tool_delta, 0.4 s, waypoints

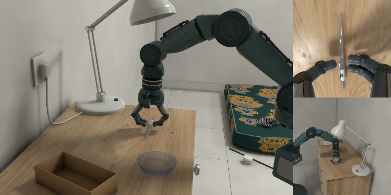R 18 437 962, -3 100 1, -99 -3 14, 17, tips 0 -16 109, 10 16 109, -10 15 109. Camera 450, 1 34 94, 100 -2 0

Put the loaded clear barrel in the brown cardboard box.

R504500505500500500501t500500500i500500501m500501501
